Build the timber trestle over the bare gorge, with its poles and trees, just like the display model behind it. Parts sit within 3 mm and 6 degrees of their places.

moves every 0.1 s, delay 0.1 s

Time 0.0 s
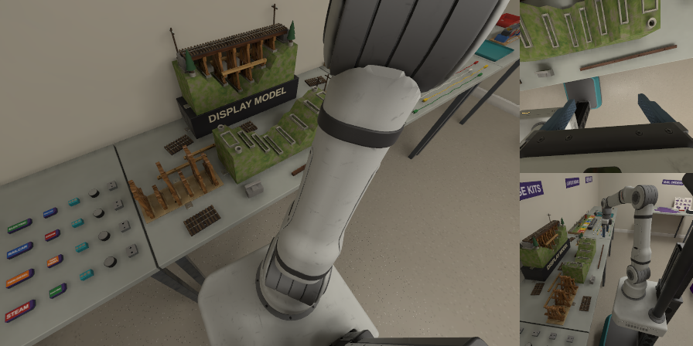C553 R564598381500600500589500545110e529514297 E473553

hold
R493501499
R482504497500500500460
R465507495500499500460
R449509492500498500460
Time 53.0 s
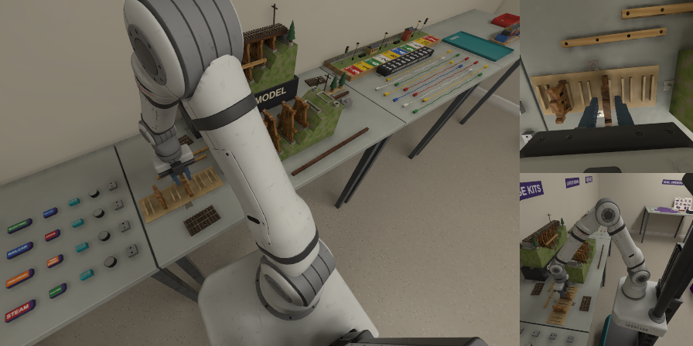C553 R439656357501600501584499554029e484527314 E473553

hold
hold
hold
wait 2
R501489500
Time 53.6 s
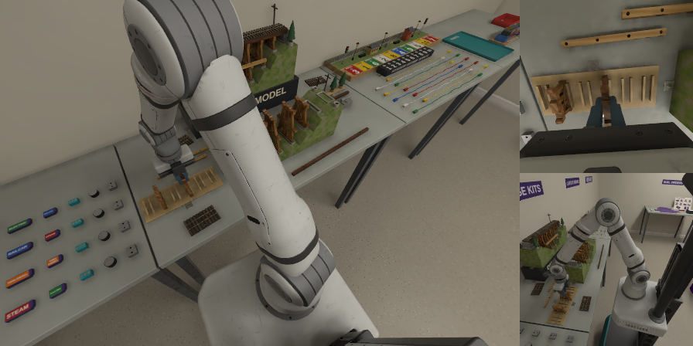C553 R439656357501600501584499554012e484527314 E473553

R503476501
R510462506
R519453512
R526449517
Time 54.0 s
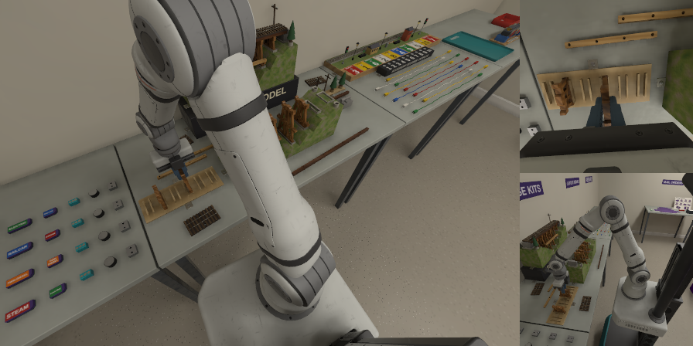C553 R440647358501600501584499554012e489523310 E473553

R531448519499500500500
R533449521
R534449522
R534450522
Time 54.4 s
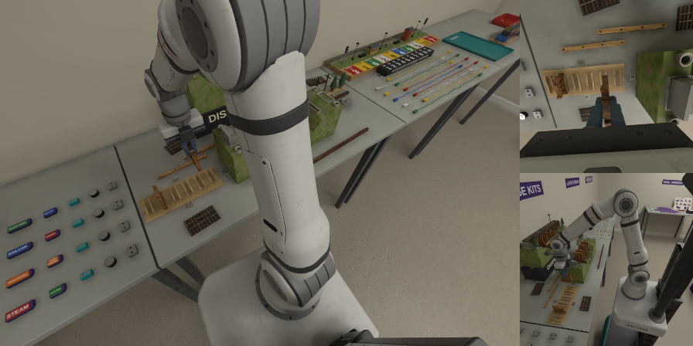C553 R452626366500600500584500554012e502517303 E473553

R535451522
R535455523500500500500
R536461523
R535473522
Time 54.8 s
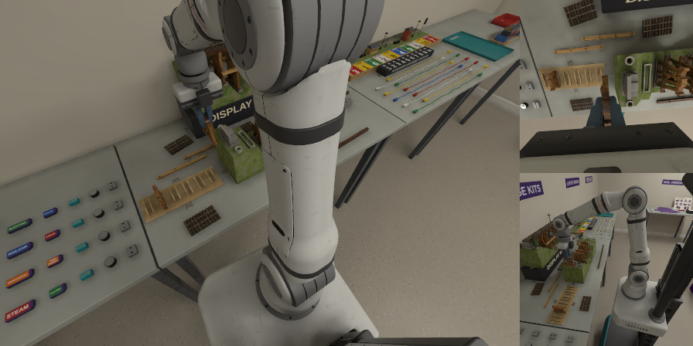C553 R468604376500600500584500554012e511515298 E473553

R533485521
R531503521
R530518521
R529532519
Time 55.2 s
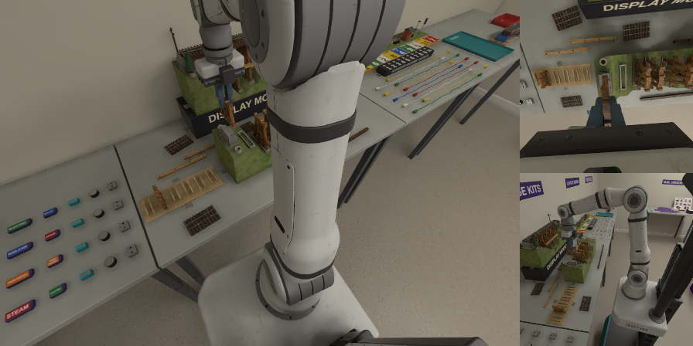C553 R482600385500600500584500554012e513515301 E473553

R526540517
R516543511
R507540505
R501530500
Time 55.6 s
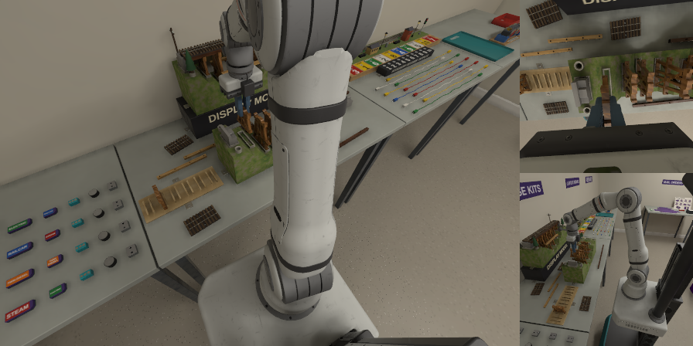C553 R491614391500600500584500554012e513517308 E473553

R500520499
R500510500
hold
hold
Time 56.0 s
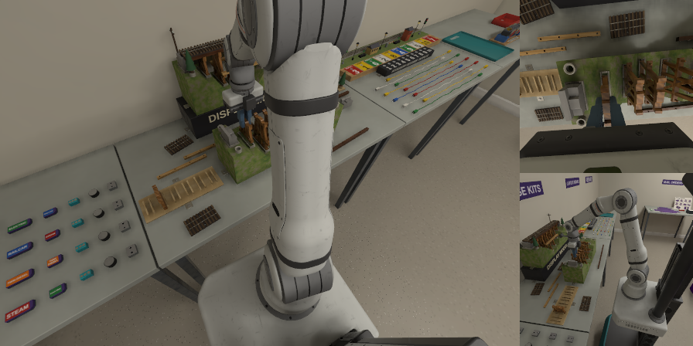C553 R491624391500600500584500554012e512519312 E473553

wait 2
R500500500
R500502500
R499504500
R499506500
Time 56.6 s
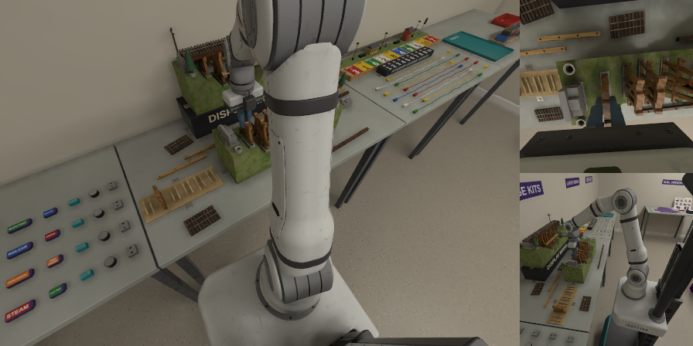C553 R491624391500600500584500554012e512519312 E473553

R499506500
R500506500
R500506500
R500506500
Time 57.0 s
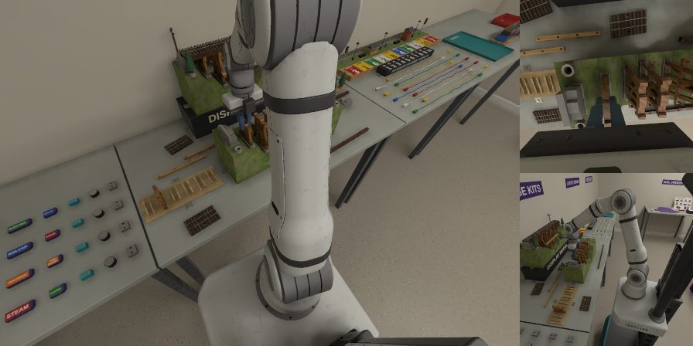C553 R491627391500600500584500554012e512519313 E473553

R500505500
R500504500
R500503500
hold
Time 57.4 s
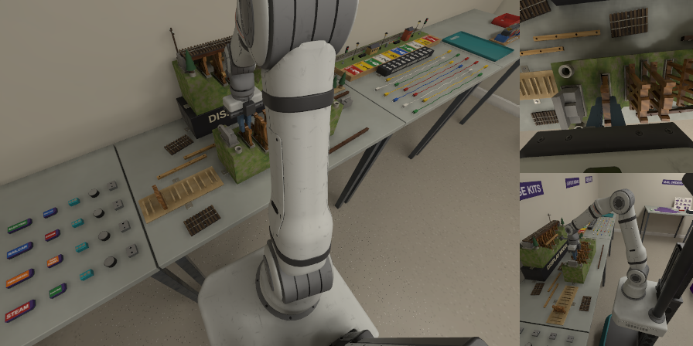C553 R491628391500600500584500554012e511520314 E473553

hold
R500501500500500500513
R500500500
hold
hold
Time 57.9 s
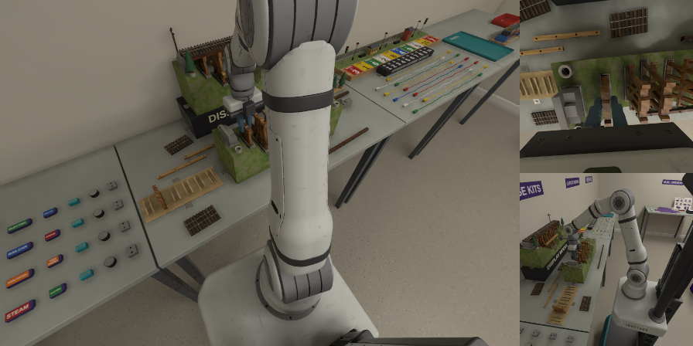C553 R491629391500600500584500554020e511520314 E473553

hold
hold
hold
R500489500
R499478499
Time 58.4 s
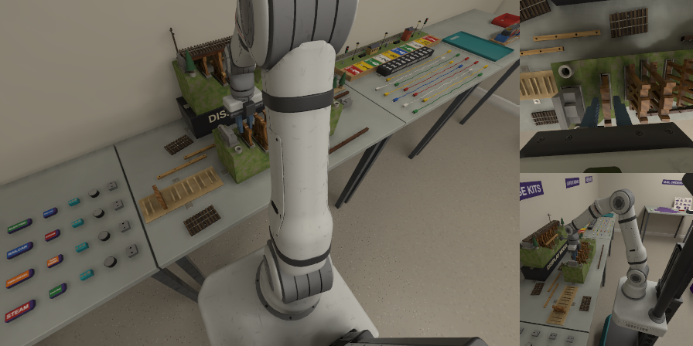C553 R491628391500600500584500554025e511520314 E473553

R494470496
R486471490500500500504
R472477481
R458484473
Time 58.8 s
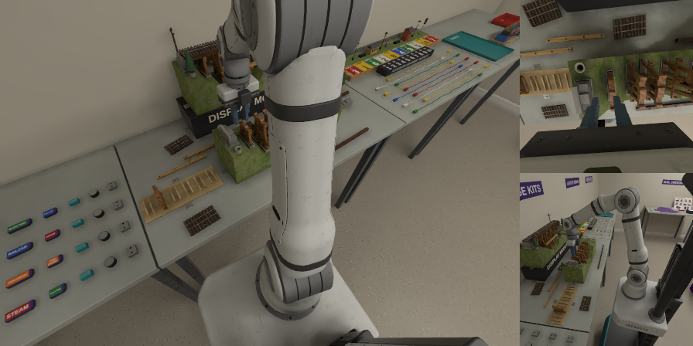C553 R485616387500600501584500554025e512517306 E473553

R449494467
R447503465
R447513466
R448521467
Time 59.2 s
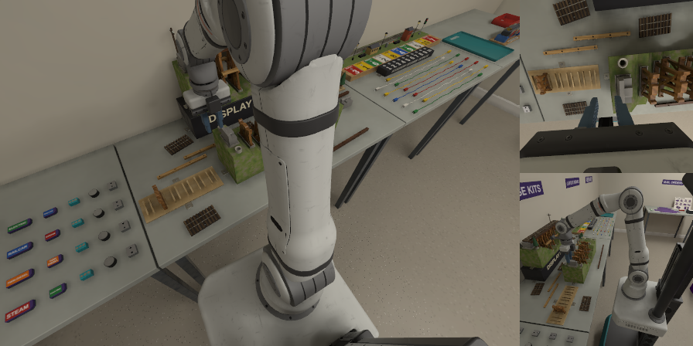C553 R466615375500600501584499554029e509516301 E473553

R450529468
R452533469
R453535469
R453536470
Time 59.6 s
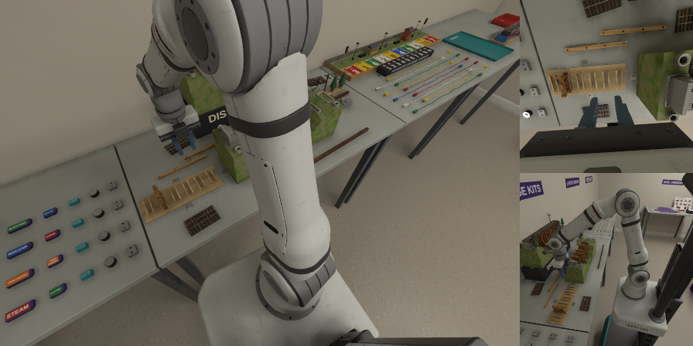C553 R446627362500600501584499554029e500518302 E473553

R453536470
R455534472
R461531475
R468528480
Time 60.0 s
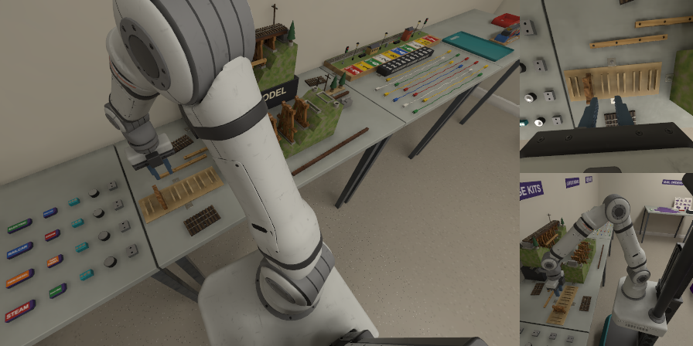C553 R426642349501600501584499554029e484524306 E473553

R478522487
R487516492
R495508497
R499503499
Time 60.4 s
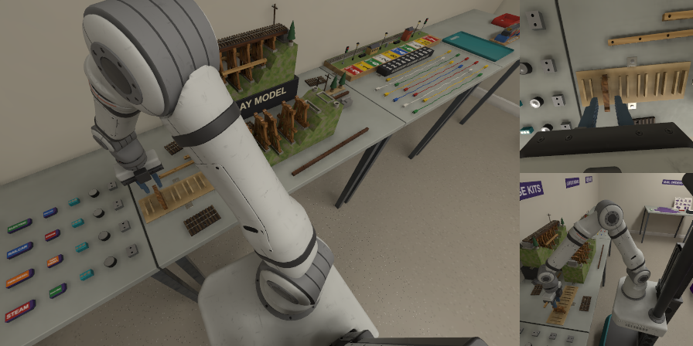C553 R419649345500600500584500554029e477527307 E473553

hold
hold
R501511499
R502522498500500499500
R501526499
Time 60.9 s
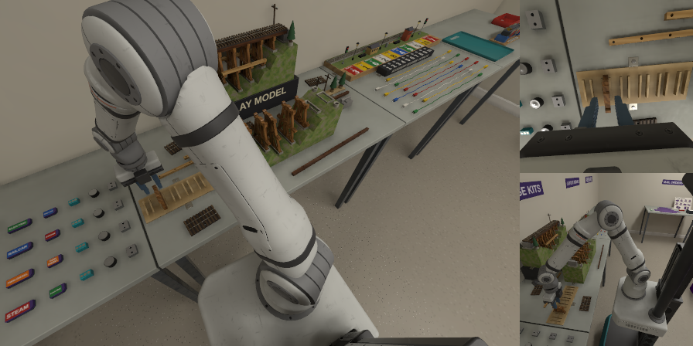C553 R419651345500600501584500554029e476528307 E473553

R500520500
R500512500
hold
R500500500
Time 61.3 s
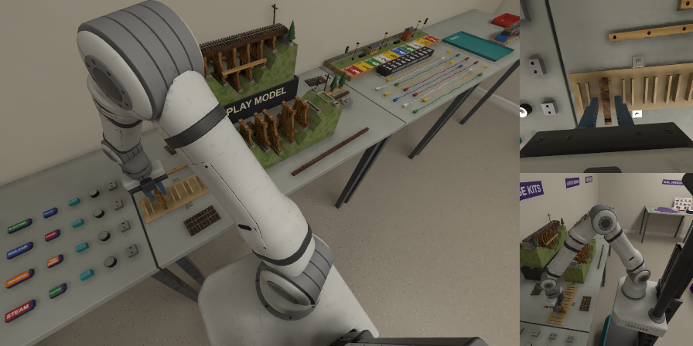C553 R419659344501600500584499554029e472531310 E473553

R500499500500500500479
hold
R500500500
hold
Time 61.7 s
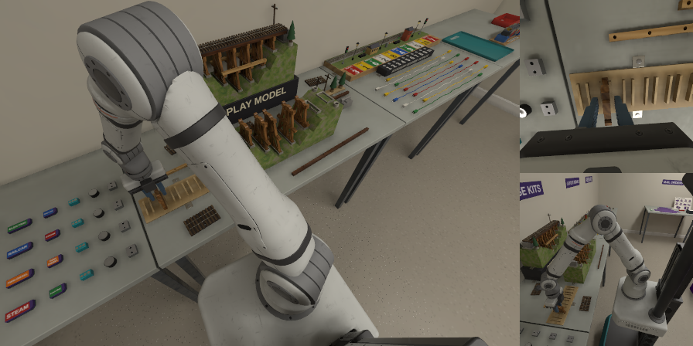C553 R419660344501600500584499554024e472531310 E473553

hold
hold
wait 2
R501489500
R502477501
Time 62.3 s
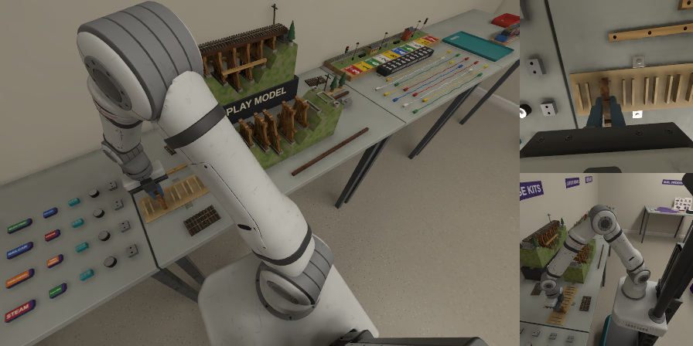C553 R419660344501600500584499554012e472531310 E473553

R511465507
R522459514
R533456521
R539457524
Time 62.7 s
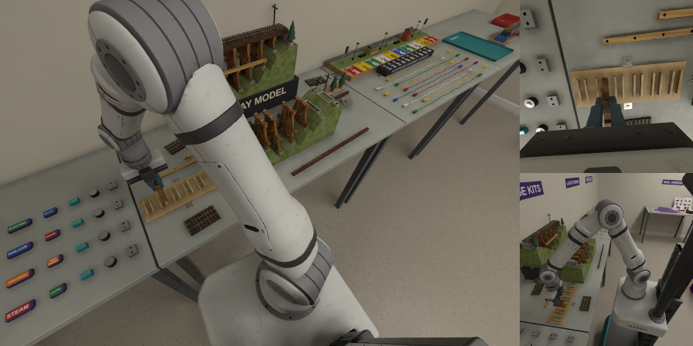C553 R425645348500600500584499554012e485523306 E473553

R542459526
R543460528
R544460528
R543460528
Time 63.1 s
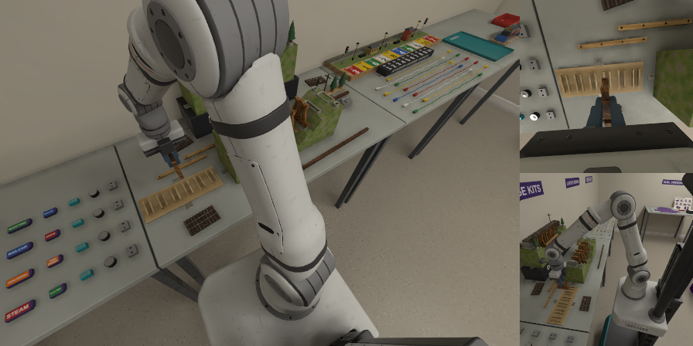C553 R440630358500600500584500554012e496519303 E473553

R543460528500500500500
R543461528
R546465529
R548472531
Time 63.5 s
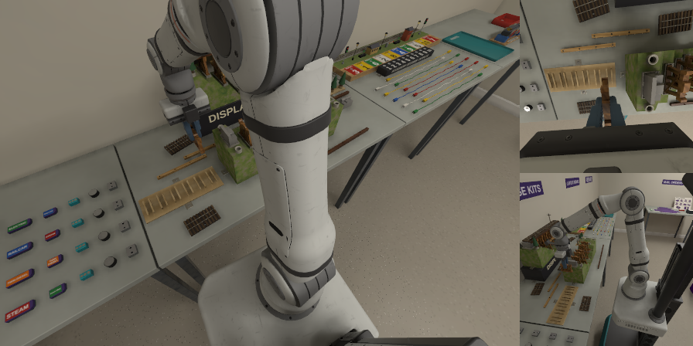C553 R460611371500600500584500554012e509515298 E473553

R551482534
R552491536
R554498536
R554502536
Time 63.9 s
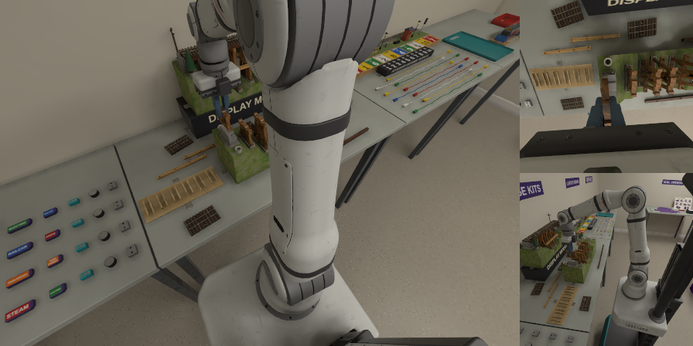C553 R479605383500600500584500554012e512515300 E473553

R554502536
R554503536
R555502536
R555502536
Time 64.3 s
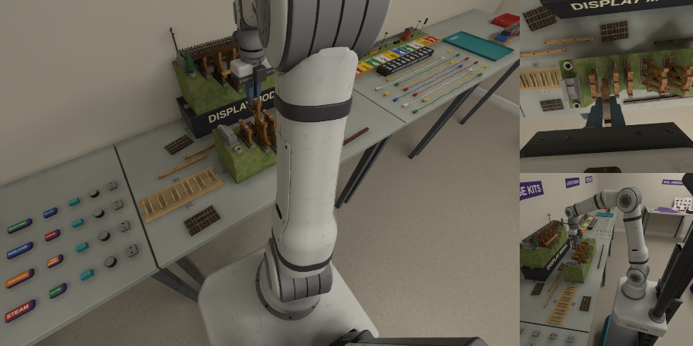C553 R501605397500600500584500554012e516517309 E473553

R555502537
R554502536
R552500535
R549498533
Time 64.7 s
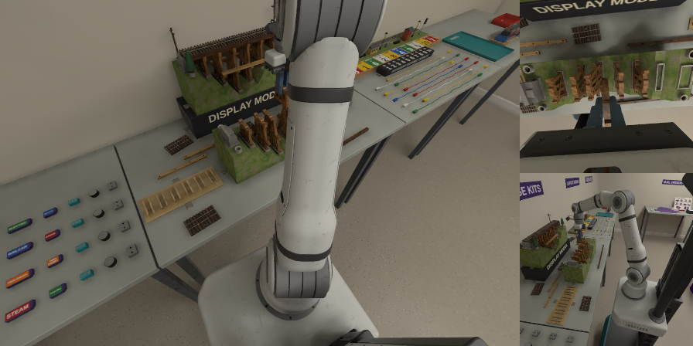C553 R527606414500600500584500554012e524524324 E473553

R542499528
R535504523500500500500
R532516521
R532527521
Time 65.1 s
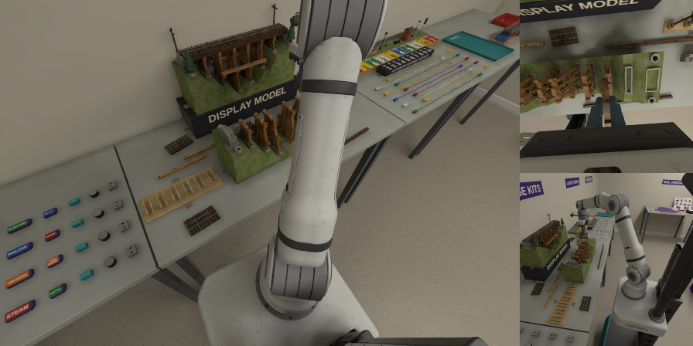C553 R542606423500600500584500554012e529529332 E473553

R528534519
R520533514
R510527507
R504519502
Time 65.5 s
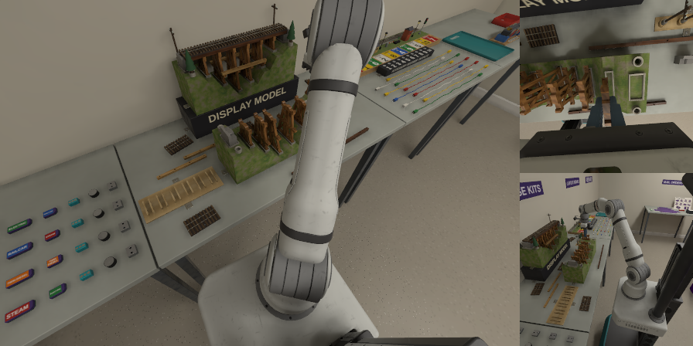C553 R554620431500600499584500554012e535537343 E473553

R501510500
hold
hold
hold
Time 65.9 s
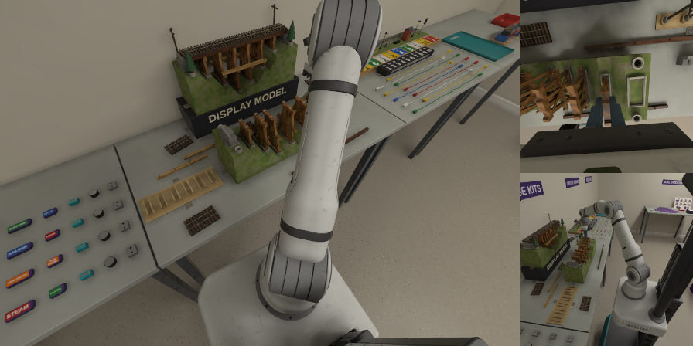C553 R554624432500600500584500554012e535538344 E473553

R500501500
R500503500
R500505500
R500506500
R500506499
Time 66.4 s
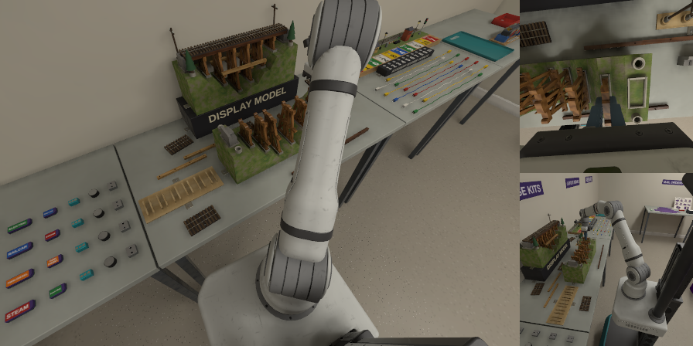C553 R554625432500600500584500554012e535538344 E473553

R500506500499500499500
R500506500
R500506500500500500500
R500506500
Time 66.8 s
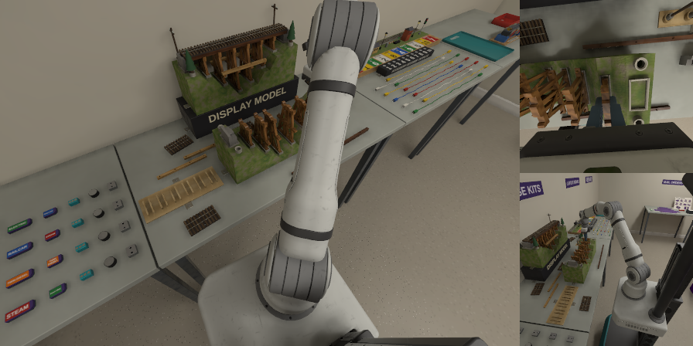C553 R554628431501600499584500554012e535539345 E473553

R500504500
R500503500
R500502500
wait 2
R500501500500500500513
R500500500
hold
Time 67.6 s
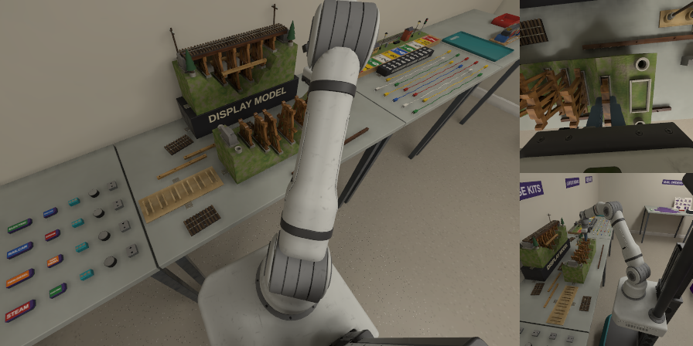C553 R554629432501600499584500554012e535539345 E473553

hold
hold
hold
hold
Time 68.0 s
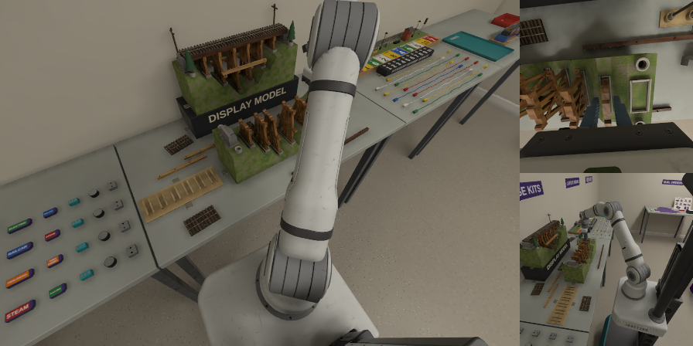C553 R554629432501600499584500554025e535539345 E473553

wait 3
R500488500
R499477499
R493471498500503500500
R484474495500507500504
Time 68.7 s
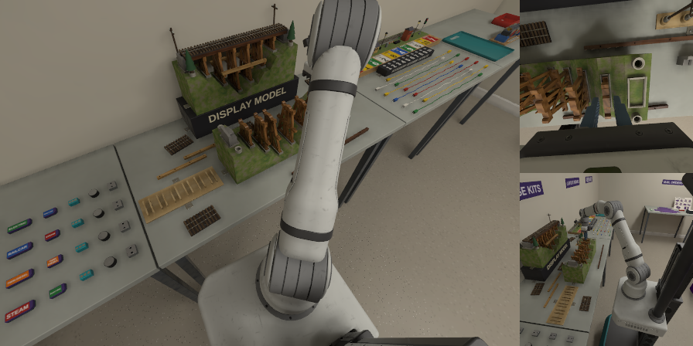C553 R553622431501600499585500553025e534537343 E473553

R466480492500514500500
R450488488500521500500
R440495486500526500500
R436499485500528500500
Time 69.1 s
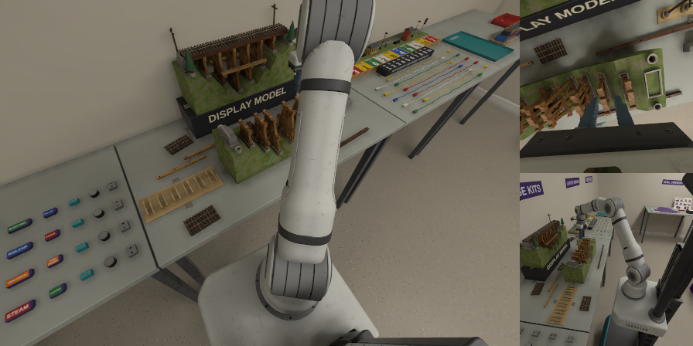C553 R538616428501600500594499533029e529533339 E473553

R435501484500528500500
R435501484500528500500
R436502484500528500500
R436504485500528501500
